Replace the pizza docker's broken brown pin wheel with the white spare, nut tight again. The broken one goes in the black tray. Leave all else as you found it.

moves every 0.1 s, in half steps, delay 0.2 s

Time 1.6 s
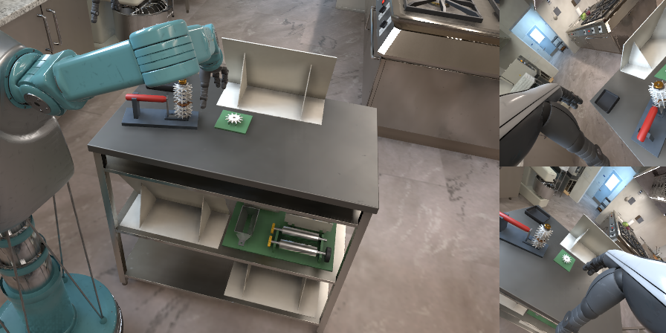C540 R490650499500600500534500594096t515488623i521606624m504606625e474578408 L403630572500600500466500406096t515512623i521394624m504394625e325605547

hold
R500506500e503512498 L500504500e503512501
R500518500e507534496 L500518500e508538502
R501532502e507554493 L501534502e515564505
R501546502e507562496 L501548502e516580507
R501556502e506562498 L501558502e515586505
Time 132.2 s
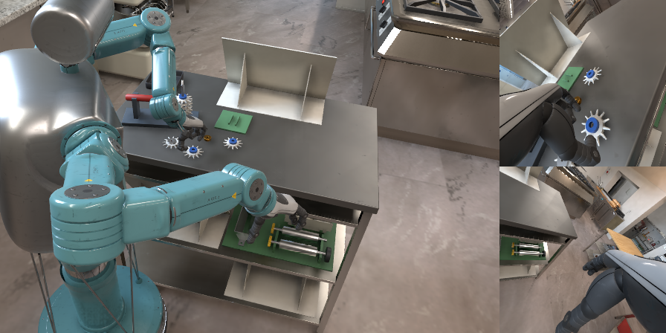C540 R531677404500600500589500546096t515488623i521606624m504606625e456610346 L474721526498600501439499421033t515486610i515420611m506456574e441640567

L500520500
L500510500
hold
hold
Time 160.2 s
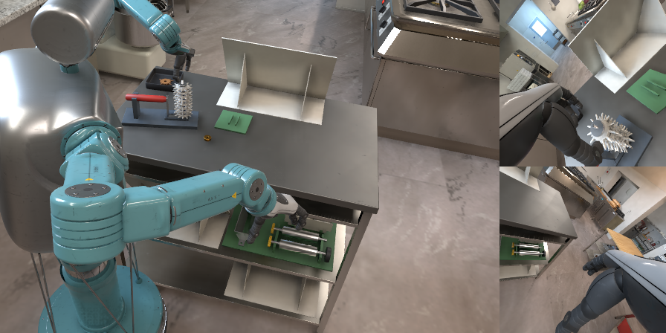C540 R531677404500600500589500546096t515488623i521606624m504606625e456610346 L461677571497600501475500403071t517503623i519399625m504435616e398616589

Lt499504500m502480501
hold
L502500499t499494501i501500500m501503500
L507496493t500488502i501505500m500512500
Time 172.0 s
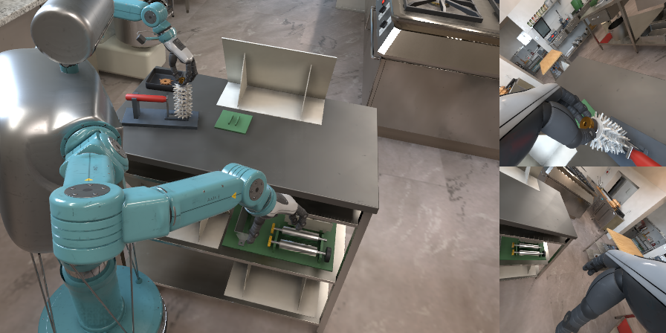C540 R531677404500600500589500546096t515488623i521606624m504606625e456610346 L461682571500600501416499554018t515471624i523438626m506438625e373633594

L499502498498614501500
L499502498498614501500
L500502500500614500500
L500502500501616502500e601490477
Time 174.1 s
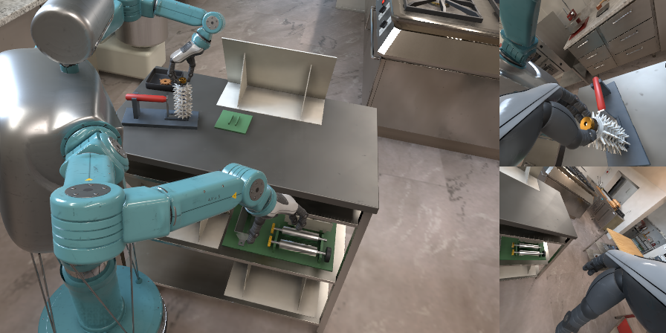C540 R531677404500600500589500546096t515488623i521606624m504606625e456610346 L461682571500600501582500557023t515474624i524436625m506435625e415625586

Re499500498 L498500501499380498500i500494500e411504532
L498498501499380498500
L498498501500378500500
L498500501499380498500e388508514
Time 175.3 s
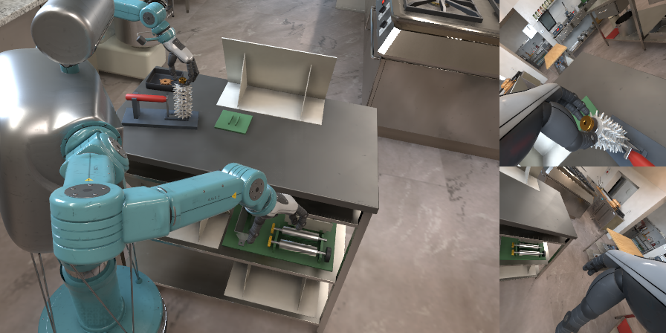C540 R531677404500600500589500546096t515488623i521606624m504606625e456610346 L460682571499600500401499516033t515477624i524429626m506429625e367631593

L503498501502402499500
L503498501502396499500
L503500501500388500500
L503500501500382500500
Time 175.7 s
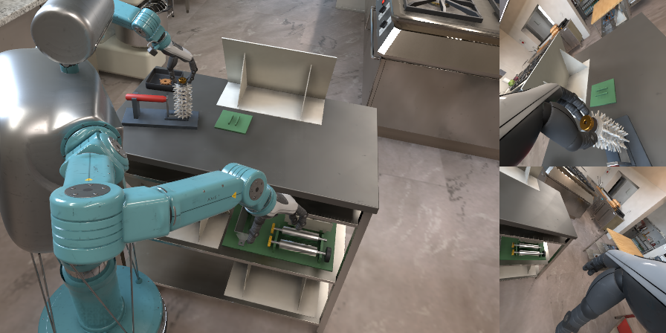C540 R531677404500600500589500546096t515488623i521606624m504606625e456610346 L460682571499600500415499448033t515477624i524429626m506429625e375629594

L502500499500378500500e628456478
L502500499503378501500
L500500500501378502500e612454456
L500502500499378503500e595446448
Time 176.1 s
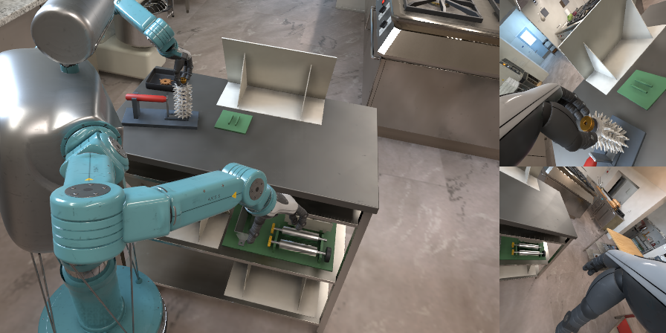C540 R531677404500600500589500546096t515488623i521606624m504606625e456610346 L461682571501600499484500401033t515477624i524429626m506429625e399621590

L500498500501376502500e577448447
L500498500501386502500e562470456
L500498500501428502500
L500500500501472502500
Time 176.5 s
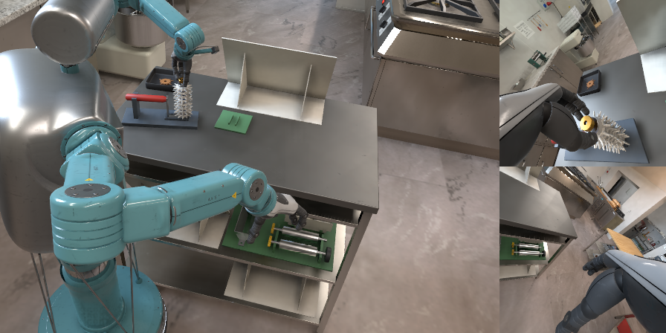C540 R531677404500600500589500546096t515488623i521606624m504606625e456610346 L461682571500600500564500424033t515477624i524429626m506429625e416612580

hold
hold
hold
Lt500494500i500505500m500505500
hold
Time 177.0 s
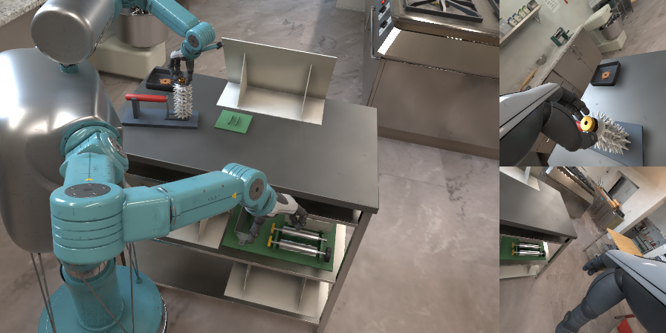C540 R531677404500600500589500546096t515488623i521606624m504606625e456610346 L461682571500600500573500432033t515477624i524429626m506429625e418612579

Li500506500m500505500
Lt500496500i500506500m500505500
Lt500498500i500502500m500501500
Lt501494499i500503499m500502499
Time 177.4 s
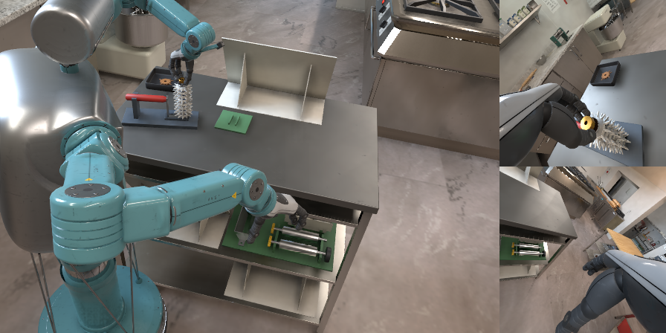C540 R531677404500600500589500546096t515488623i521606624m504606625e456610346 L461682571500600500573500432022t515472624i524435626m506435625e418612579

Lt501490497i499504498m500503498
Lt501489497i499505498m500504498
L500500500499524498500t501489497i499506498m500505498
L500500500499568498500t501494498i500505499m500503499e470486509
L500500500500600500500
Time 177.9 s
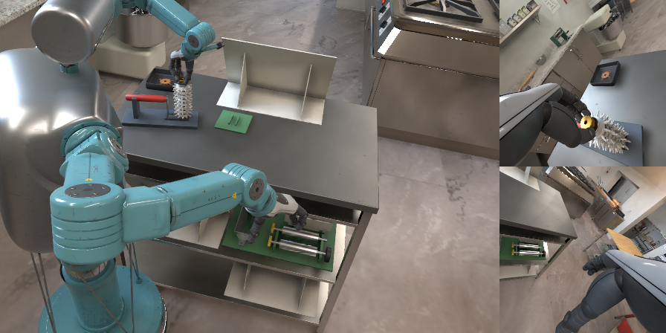C540 R531677404500600500589500546096t515488623i521606624m504606625e456610346 L461682571500600500572500431018t515469624i524436625m506437624e417612580

L500500500500612500500t500493499
L500500500500614500500t500491498i499506499e418504535
L500500500500614500500t500490497m500504499
L499500498500614500500t501489497i499506498e390548543
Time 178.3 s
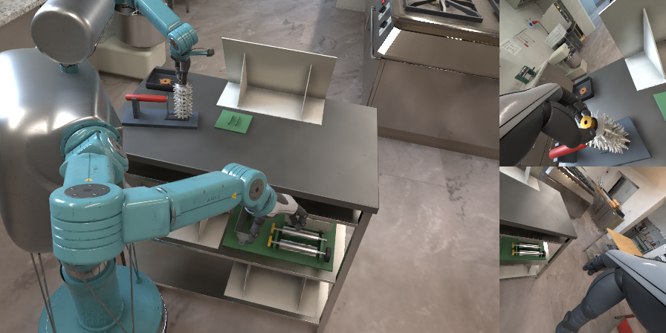C540 R531677404500600500589500546096t515488623i521606624m504606625e456610346 L461682571500600500510500400018t515470624i524436625m506437624e404611585

L500500500500614500500
L498500501500612500500e380584531
L498500501500610500500
L499500503500606500500
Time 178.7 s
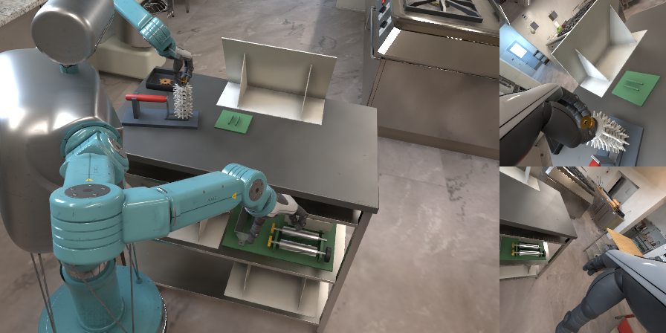C540 R531677404500600500589500546096t515488623i521606624m504606625e456610347 L461682571500600500433500426018t515470624i524436625m506438624e381623593

L499500503500598500500
L501500502500592500500
L501500502500592500500
L501500502500592500500
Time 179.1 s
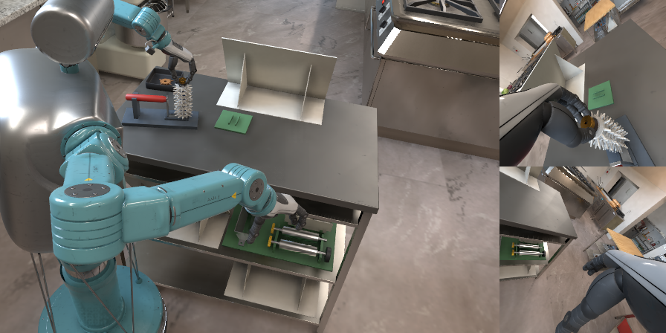C540 R531677404500600500589500546096t515488623i521606624m504606625e456610346 L460682571499600501401500490018t515469624i524436625m506437625e367632593

L501500502500594500500
L500500500500598500500
L500500500498604501500
L500500500498610501500
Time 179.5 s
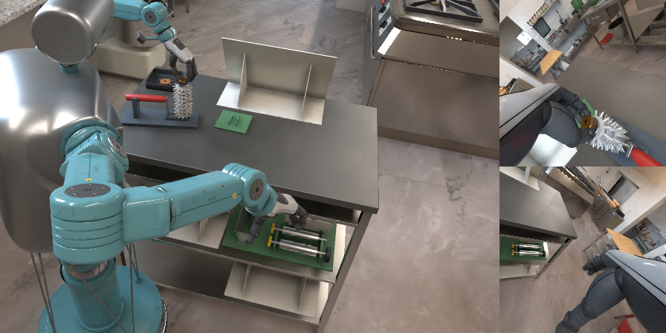C540 R531677404500600500589500546096t515488623i521606624m504606625e456610346 L461682571500600501416499554018t515469624i524436625m506437625e373632594

L501500497500614500500
L501500497500614500500
L500500500500614500500
L500500500500614500500e598486476
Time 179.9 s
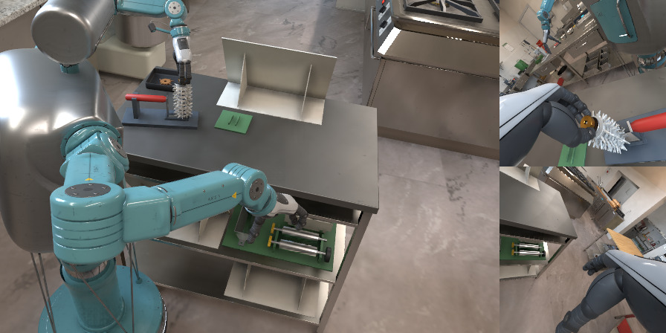C540 R531677404500600500589500546096t515488623i521606624m504606625e456610347 L461682571500600500479500598018t515469624i524436625m506437625e392632594

L499500498502614499500
L499500498503614501500e580486469
L500500500503614501500e570484468
L500500500503614501500e554462466
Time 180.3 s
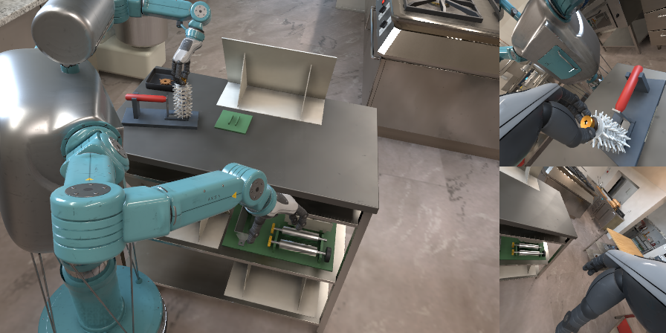C540 R531677404500600500589500546096t515488623i521606624m504606625e456610347 L461682571501600499558500582018t515469624i524436625m506437625e411630588

L500500500503600501500e538458471
L498500501503560501500
Lt500491498m500503499
L499500503t500494498i499505499m500502499
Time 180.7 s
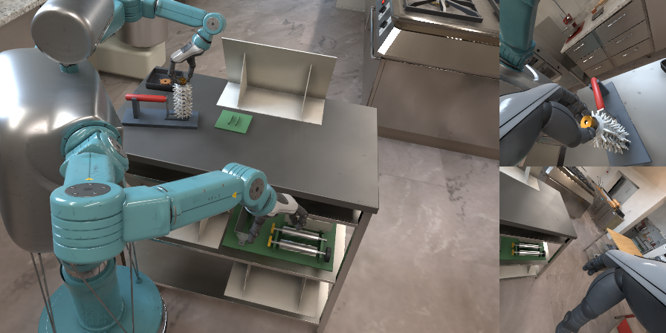C540 R531677404500600500589500546096t515488623i521606624m504606625e456610346 L461682571500600500598500521017t515469624i524436625m506437625e419624583

hold
Li499504499
Lt500497500i500502500m500501500
L500500500500498500500t500500501i501500500m500500501
L500500500500490500500t500501500i500499500m500499500
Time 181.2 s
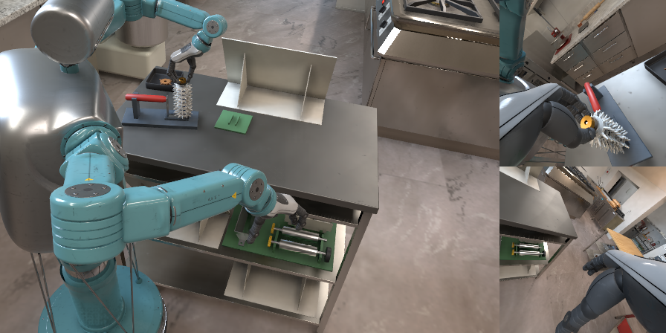C540 R531677404500600500589500546096t515488623i521606624m504606625e456610346 L461682571500600500598500518018t515470624i524436625m506437624e419624583

L500500500500482500500t500501500i500498500m500498500
L501500502500452500500t500502499i500497499m500497499e486502509
L499500503499412498500t500504500i500496500m500496500
L498500501500386500500t500505500i500496500m500495500e449506528
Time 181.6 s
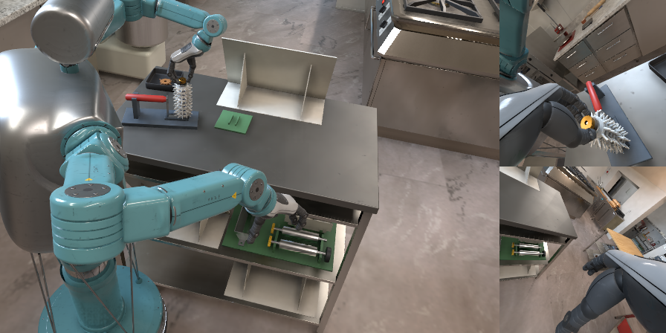C540 R531677404500600500589500546096t515488623i521606624m504606625e456610346 L461682571500600500596500528022t515472624i524434625m506436625e418624584

L498500501500380500500m500495500
Re500498500 L500500500500380500500i500498500m500497500e416502532
L498500501499380498500
L498500501499378498500m500499501e390502524
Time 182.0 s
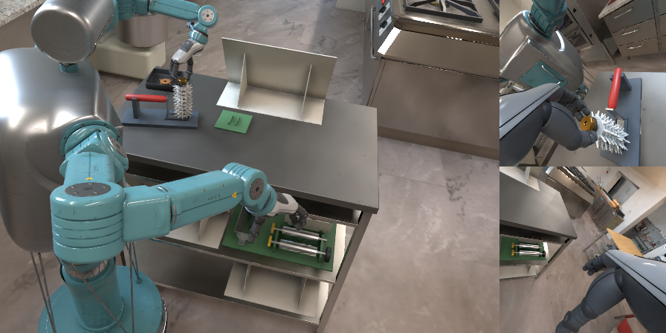C540 R531677404500600500589500546096t515488623i521606624m504606625e456609346 L461682571500600501547499588031t515476624i524430625m506430625e405625590

L497500499499378498500
L499500498499382498500e387524512
L499498498499388498500
L500498500499396498500
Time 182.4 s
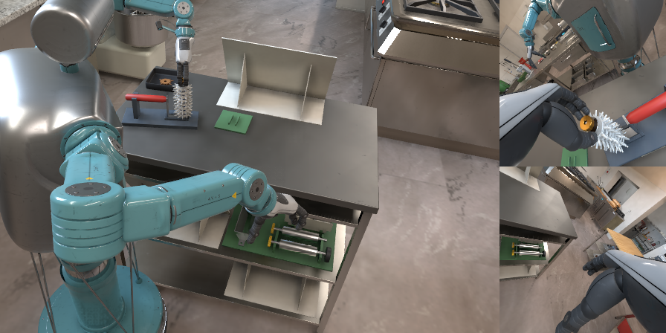C540 R531677404500600500589500546096t515488623i521606624m504606625e456609347 L461682571499600501462499592033t515477624i524429625m506429625e382628594

L501498497499404498500
L500500496499410498500
L501500497499412498500
L499500498500412500500e493510500
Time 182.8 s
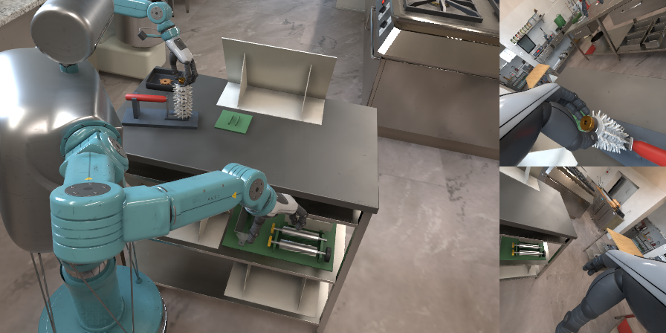C540 R531677404500600500589500546096t515488623i521606624m504606625e456609347 L461682571499600500409499542033t515477624i524429625m506429626e368631593

L500498500500410500500
L500500500500406500500
L502498499502400499500
L502500499502394499500
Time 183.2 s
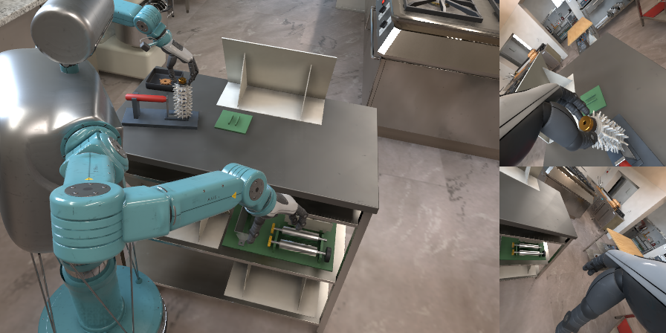C540 R531677404500600500589500546096t515488623i521606624m504606625e456609347 L460682571499600500402499480033t515477624i524429625m506429626e370631593

L504500500500386500500
L503500501500380500500e628452481
L503500501500378500500
L500500500501378502500e618464461
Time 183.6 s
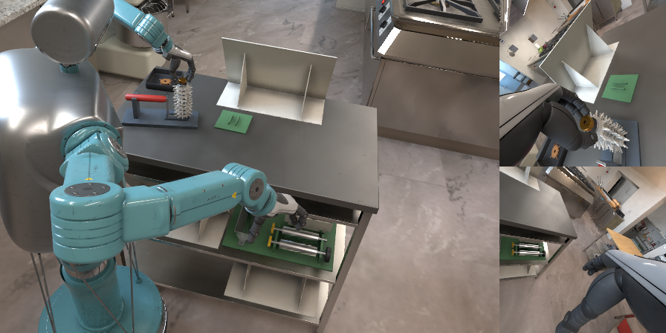C540 R531677404500600500589500546096t515488623i521606624m504606625e456609347 L461682571500600499445499417033t515477624i524429625m506429626e391622592

L499502498499378503500e604454451
L500500500501376502500e586448446
L500498500501378502500e571464451
L502498499501408502500
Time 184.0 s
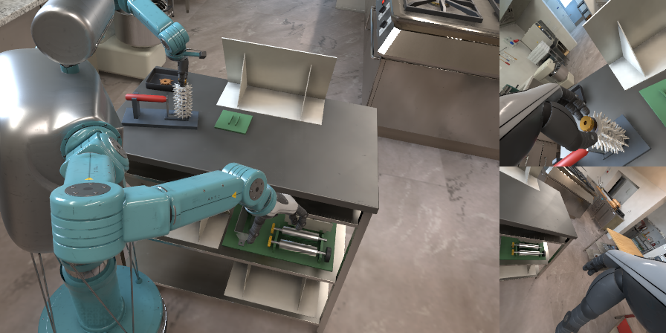C540 R531677404500600500589500546096t515488623i521606624m504606625e456609347 L461682571501600499529499404033t515477624i524429625m506429626e412614583

L502498499501456502500
L500500500
hold
hold
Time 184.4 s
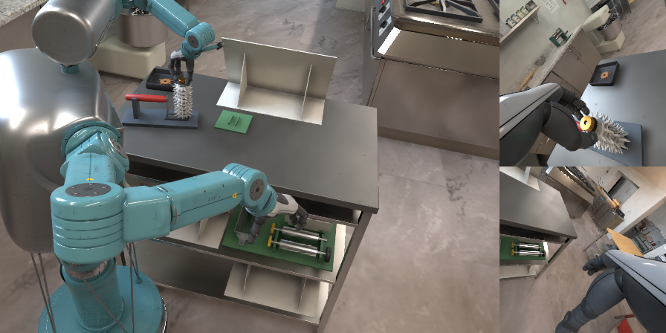C540 R531677404500600500589500546096t515488623i521606624m504606625e456609347 L461682571500600500574500432033t515477624i524429625m506429626e418612579

Lt500496500i499503500m500504500
Lt500495500i499505500m500505500
Lt500495500m500506500
Lt500495500i500505500m500506500
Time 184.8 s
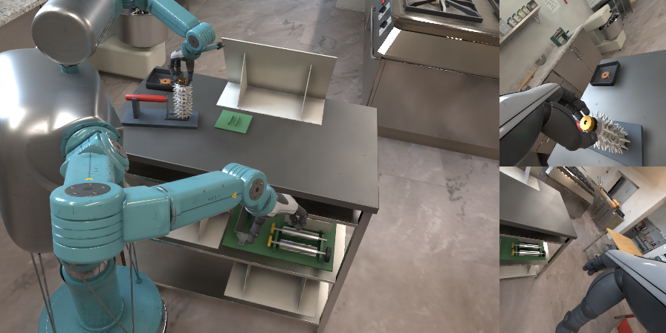C540 R531677404500600500589500546096t515488623i521606624m504606625e456609347 L461682571500600500573500432028t515474624i524432625m506432626e418612579

Lt500496500i500505500
Lt500498499i500501499m500501499
L500500500t501494498i500502499m500502498
Lt501490497i499504499m500504498
L500500500500510500500m500504498
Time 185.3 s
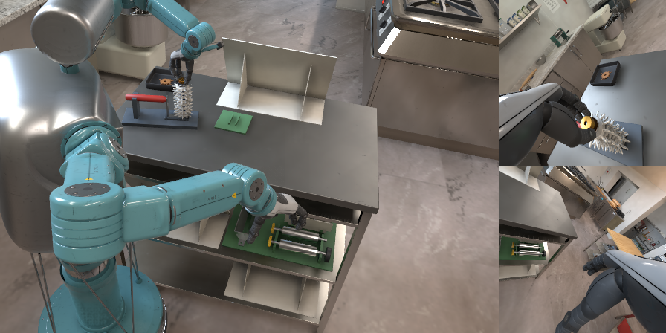C540 R531677404500600500589500546096t515488623i521606624m504606625e456609347 L461682571500600500573500432020t515470624i524435625m506436625e418612579

L500500500500550500500t501491498i499506499m500505499e480488506
L500500500499590498500
L498500501500610500500
L498500501500614500500t500490497m500505498e425500531
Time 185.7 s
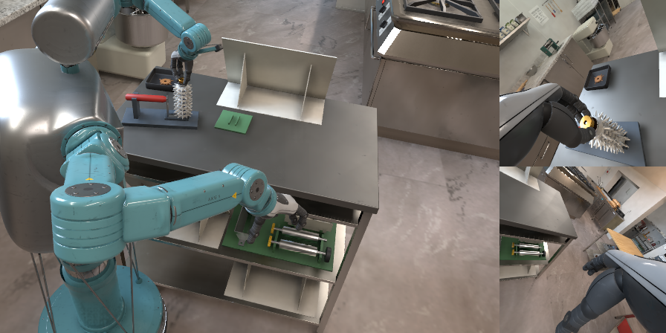C540 R531677404500600500589500546096t515488623i521606624m504606625e456610347 L461682571500600500547500412018t516469624i524435625m506437625e413611581

L500500500500612500500
L499500498498612501500
L500500500498614501500e383560543
L500500500500614500500
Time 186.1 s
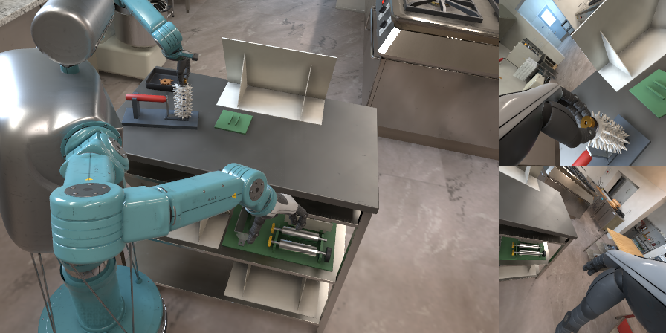C540 R531677404500600500589500546096t515488623i521606624m504606625e456610347 L461682571500600500467500406018t516469624i524436625m506437625e396613588

L498500501500610500500
L498500501500608500500
L499500503499602498500
L499500503499594498500
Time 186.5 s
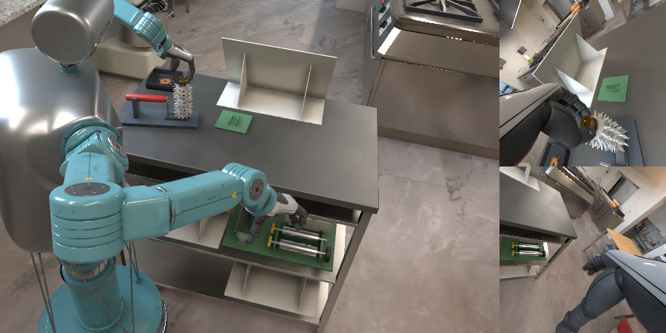C540 R531677404500600500589500546096t515488623i521606624m504606625e456609347 L461682571499600500409499459018t516469624i524436625m506437625e373627593

L499500503498592501500
L501500502498590501500
L501500502500592500500e523508507
L500500500500596500500
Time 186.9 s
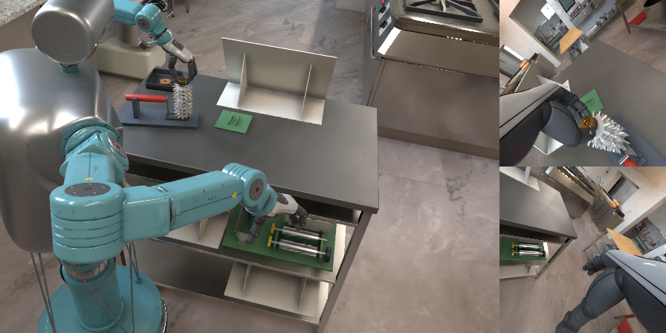C540 R531677404500600500589500546096t515488623i521606624m504606625e456609347 L461682571500600500403499524018t516469624i524436625m506437625e367632593

L500500500500602500500
L502500499500608500500
L502500499500612500500t499491498i499506498m500504499
L502500499500614500500
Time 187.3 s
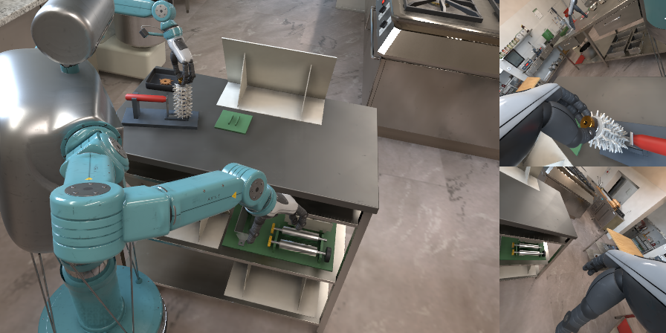C540 R531677404500600500589500546096t515488623i521606624m504606625e456609347 L461682571500600500443500582018t516469624i524436625m506437625e379632594

L502500499500614500500
L502500499500614500500e605490479
L500500500503614501500e596482473
L500500500503614501500
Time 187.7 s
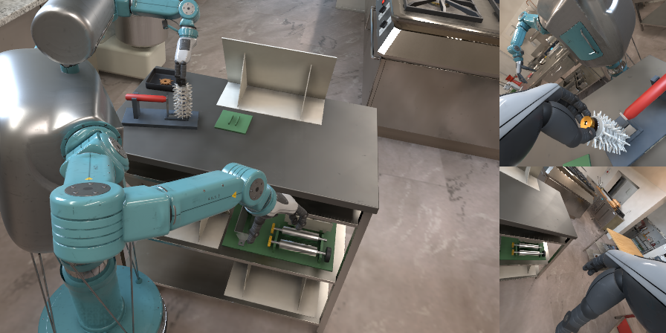C540 R531677404500600500589500546096t515488623i521606624m504606625e456609347 L461682571501600499522501598018t515470624i524436625m506437625e400632592

L500500500503614501500e572486469
L502500499503616501500e560464464
L500500500503612501500e545454467
L500500500503578501500
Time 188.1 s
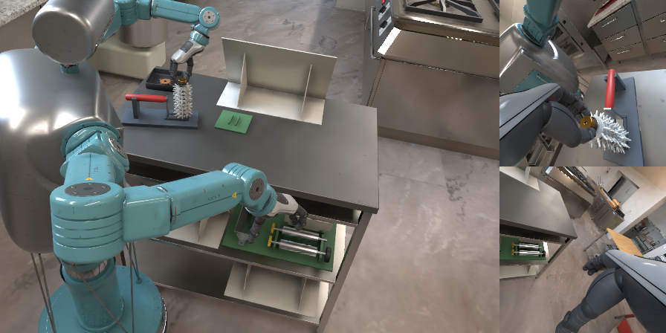C540 R531677404500600500589500546096t515488623i521606624m504606625e456609347 L461682571500600499587500550018t515469624i524436625m506437625e416627586

L499500503503534501500
hold
hold
hold
